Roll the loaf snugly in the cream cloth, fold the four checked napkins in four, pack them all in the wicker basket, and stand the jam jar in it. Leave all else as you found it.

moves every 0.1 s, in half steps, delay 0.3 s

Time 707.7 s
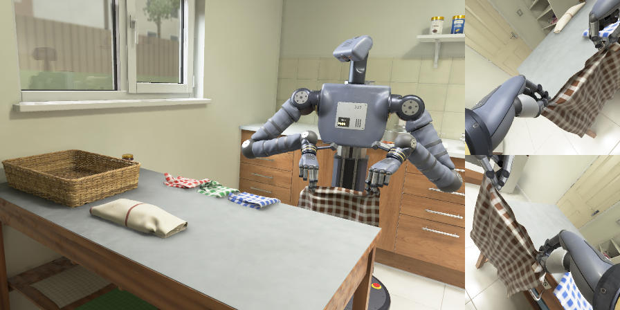C512 R584602574497598480487479403000t521549621i522559626m507549623r489543556l478542551e527582657 L630595542483598487579521557000t520449620i528445626m505461618r489457556l478458551e723593585

R473504471496506500500 L467520459498498502500
R471504469496506500500 L463520455498498504500
R469504469496506500500m498489493 L463522455498498504500
R469504469496506500500 L463522455498498502500
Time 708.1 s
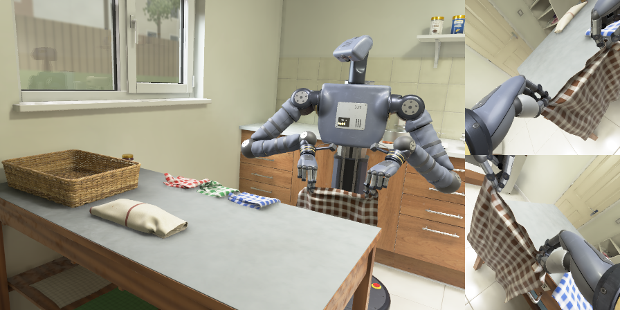C512 R581603571497598479485479403000t521549621i522559626m507549623r489543556l478542551e527582657 L627597538483598487579522557000t520449620i528445626m505461618r489457556l478458551e720594584

R471504469496506502500 L463520455498498502500
R471504469t500526484 L465516455498498504500
R471502467498502500500e492488488 L469512457
R471498463498502500500e490488484 L471506459498498502500
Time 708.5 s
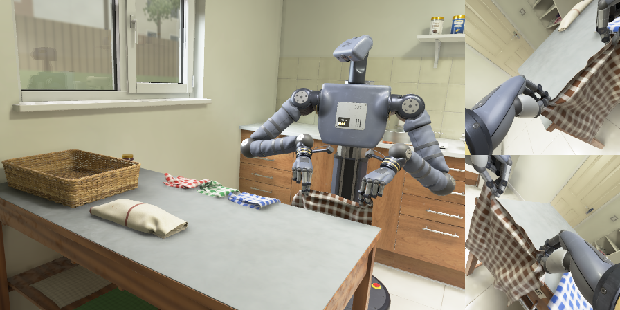C512 R575603564496597476481476405000t520549621i521559626m506548622r489543556l478542551e526581656 L619601528481597486578524558000t520449620i528445626m505461618r489457556l478458551e712595580

R471498463 L473500461498498500500
R471498463 L473498461
R473498463 L473498461
R473496461 L475498459
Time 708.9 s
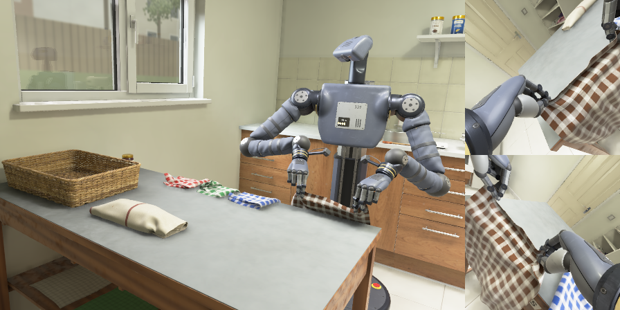C512 R570604558495597475479475406000t520550621i521560626m505546621r489543556l478542551e525579653 L613603520479597485577525559000t520449620i528445626m505461618r489457556l478458551e705595576

R471498461 L475496459
R471498461 L475498461
R471498463 L475498461
R471496463 L473498461
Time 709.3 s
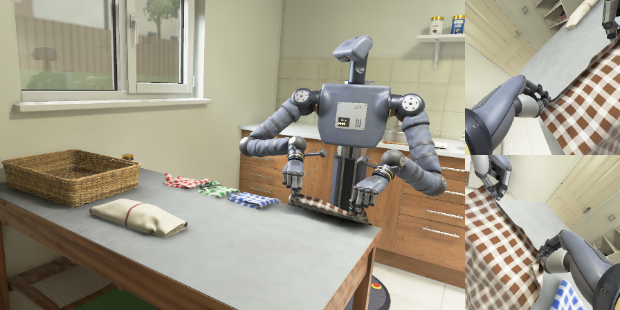C512 R564603550495597475479475406000t520550621i521559626m505546621r489543556l478542551e525578649 L607603512480597485577525559000t520449620i528445626m505461618r489457556l478458551e698593570

R471496463 L473496461
R471496463e496486478 L475498461
R471498463 L475498461
R471498461 L475498459
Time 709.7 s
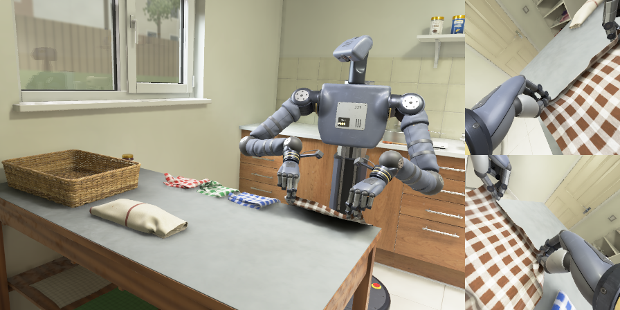C512 R558603541495597475479475406000t520550621i521560626m505546621r489543556l478542551e524576645 L601603503480597485577525559000t520449620i528445626m505461618r489457556l478458551e692590565

R471498461 L473496459
R471498463 L475498461
R471496463 L475498461
R471498463 L475498461
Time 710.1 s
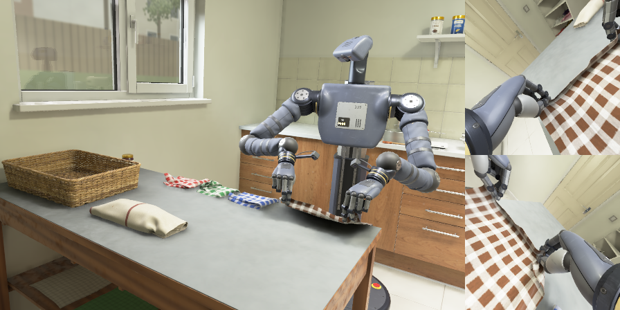C512 R552602532495597475479474406000t520550621i521560626m505546621r489543556l478542551e524574640 L595602495480597485577525559000t520449620i528445626m505461618r489457556l478458551e685586561

R471496463 L473496461e471468475
R471498463 L473498461e477462470
R473498463 L477496460e475464475
R477498470 L481498466e476472483
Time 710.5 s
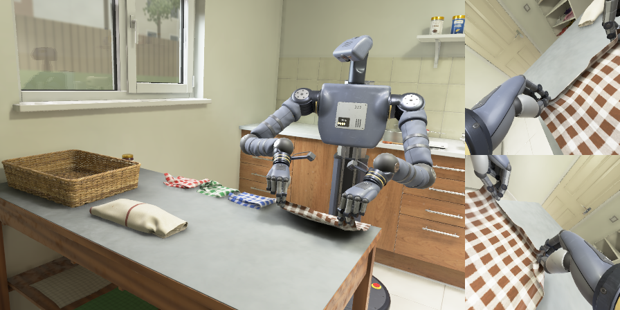C512 R547602524495597475479474406000t520550621i521560626m505546621r489543556l478542551e525572634 L589602486479597485577526559000t520449620i528445626m505461618r489457556l478458551e678581556

R484498478 L485498476
R490500490 L494498488
hold
R498498500
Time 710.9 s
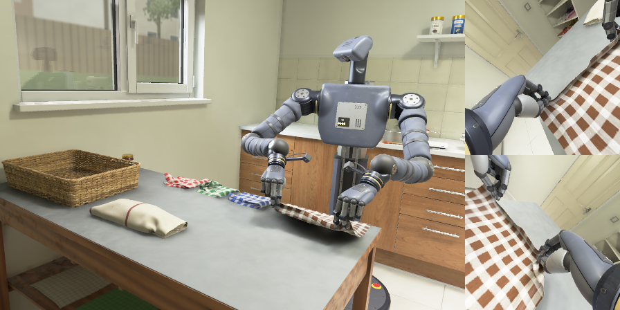C512 R542601517495597475479475406000t520550621i521560626m505546621r489543556l478542551e526570629 L585601479480597485577525559000t520449620i528445626m505461618r489457556l478458551e672574551

hold
hold
L500502498
hold
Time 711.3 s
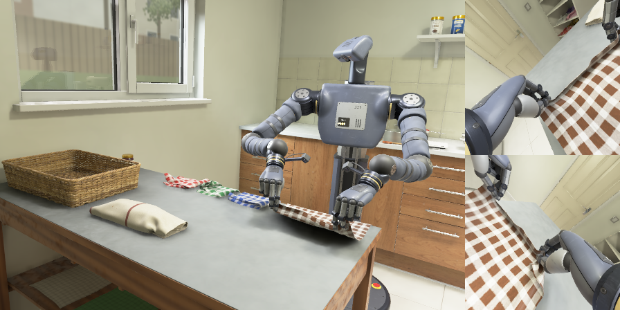C512 R540601515495597475479474406000t520550621i521560626m505546621r489543556l478542551e526570628 L583601477480597485577526559000t520449620i528445626m505461618r489457556l478458551e671573550

hold
hold
hold
hold
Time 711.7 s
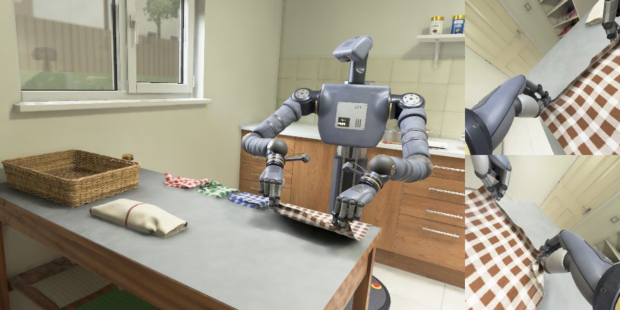C512 R540601515495597475479474406000t520550621i521560626m505546621r489543556l478542551e527570628 L583601477480597484577526559000t520449620i528445626m505461618r489457556l478458551e671573550

hold
L502500500
hold
hold
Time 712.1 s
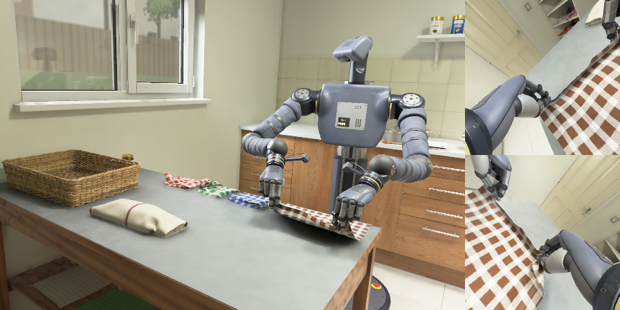C512 R540601515495597475479474406000t520550621i521560626m505546621r489543556l478542551e527570628 L583601477480597484577526559000t520449620i528445626m505461618r489457556l478458551e671573550

hold
R496500500 L500500498
R494500498 L498500496
R492498494 L498500494
R492496494 L498498494
R498494502 L502494502498500500500
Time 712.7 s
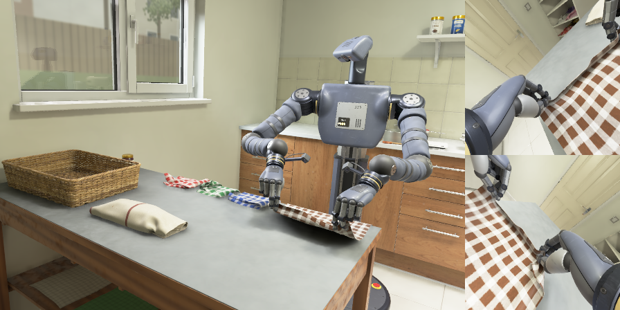C512 R540601515495597475479474406000t520550621i521560626m505546621r489543556l478542551e526570628 L583601477480597484577526559000t520449620i528445626m505461618r489457556l478458551e671573550

R504490512498500502500 L510488512498500502500
R510486522 L519480524498500502500
R517482530496502502500 L525474533498500502500
R521480534 L529472537498500502500
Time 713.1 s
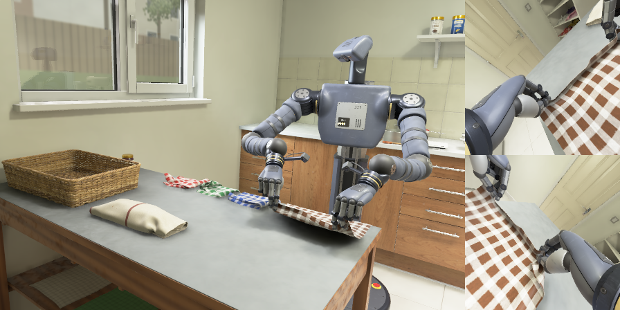C512 R540600514494597475479474406000t520550621i521560626m505546621r489543556l478542551e526569627 L583600477479597484577526559000t520449620i528445626m505461618r489457556l478458551e670572550

R521480536498500500500e487498526 L529472537498500502500
R521480536498500500500e487498524 L527472539498500502500
R521480534496500500500e490500522 L529472539498500502500
R521478534496500502500 L531470539498500504500
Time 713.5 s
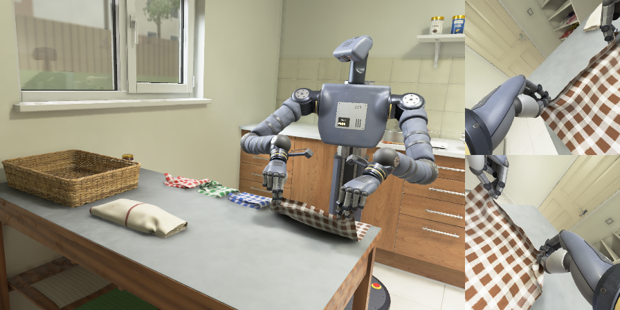C512 R544596520493596472479472407000t520550621i521560626m505546621r489543556l478542551e525571631 L588595484477596482576529558000t520449620i528445626m505461618r489457556l478458551e677577552

R523476534496502502500 L531470541498500504500
R521476534496502500500 L531470541498500502500
R521478534496502500500 L529472541498500502500
R521488532496502502500 L529484539496500504500
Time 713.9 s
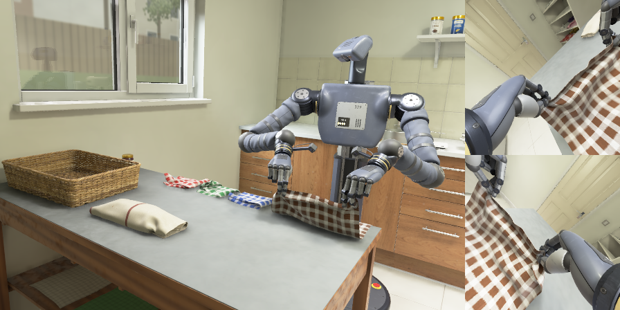C512 R548592527492595470479469407000t520550621i521560626m505546621r489543556l478542551e523570636 L594588492475595481575532558000t520449620i528445626m505461618r489457556l478458551e685580555

R521500532494500502500 L529498539496500506500
R521516532494500502500 L529516539496500506500
R521526532494500502500 L527528537496500504500
R521532530492500502500 L525534535496500504500
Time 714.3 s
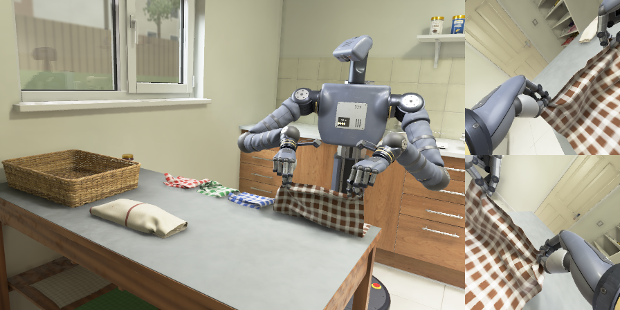C512 R553588534491594466478465409000t520550621i521559626m505546621r489543556l478542551e522572640 L600584501472594478574535557000t520449620i528445626m505461618r489457556l478458551e693584558

R519532530492500500500 L525536535496502506500
R519530530494500500500 L525536535496500506500
R519528530494500502500e507514532 L525534533496500506500
R517526528492500502500e507514530 L523532532494500506500
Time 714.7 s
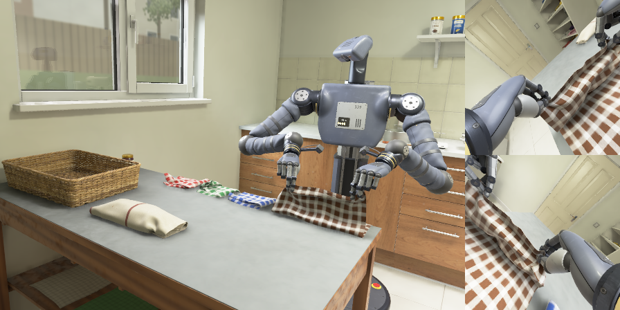C512 R558594541490592461478460411000t520550621i521559626m505546621r489543556l478542551e524576647 L605590509469592476573540556000t520449620i528445626m505461618r489457556l478458551e701589566

R517524524492500502500e509516530 L521532530494500506500
R517522524494502502500e513516528 L521532530496500506500
R517522524494502502500e513514528 L523530530496500504500
R517522524494502502500 L523532530496500504500
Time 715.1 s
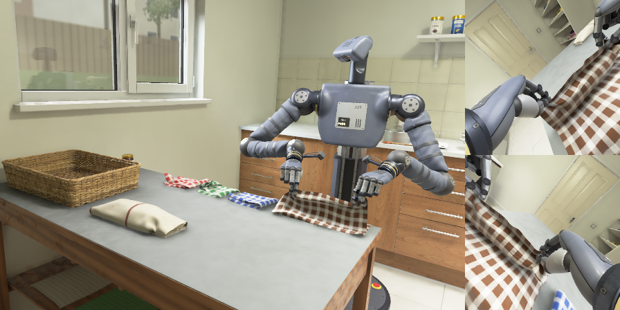C512 R561599546489589456479455413000t520550621i521559626m505546621r489543556l478542551e525580654 L610597516464589472571545554000t520449620i528445626m505461618r489457556l478458551e710594576

R515522524494500502500 L521530528496500506500
R512516520494500500500 L516524522
R508512514496500500500 L512518518498500502500
R504506506 L506510508
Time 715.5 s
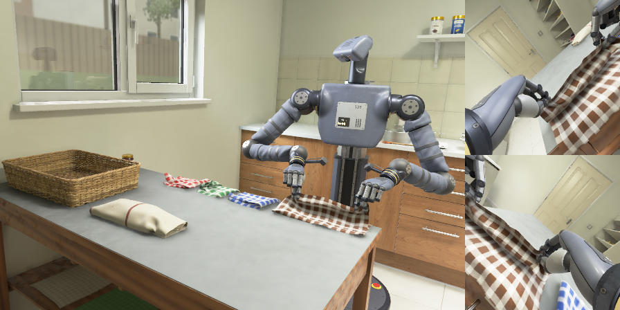C512 R565604551487587452478451416000t520550621i521559626m505546621r489543556l478542551e528583660 L614604522461587470569550553000t520449620i528445626m505461618r489457556l478458551e717596586

R500504502 L502504502
hold
R498500500
hold
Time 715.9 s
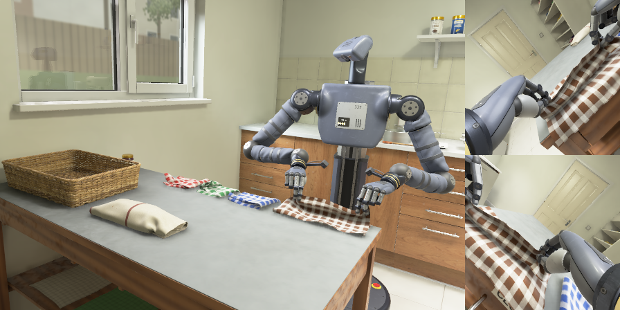C512 R567606554487586450479449417000t520550621i521559626m505546621r489543556l478542551e530585664 L616607525459586468568552552000t520449620i528445626m505461618r489457556l478458551e720596591

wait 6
R502500504496502502500 L504502504498500502500
R504502510492502502500 L506506508496500506500
R508506516490500502500 L510510514494500508500
R510506518486500504500 L512512518492502508500
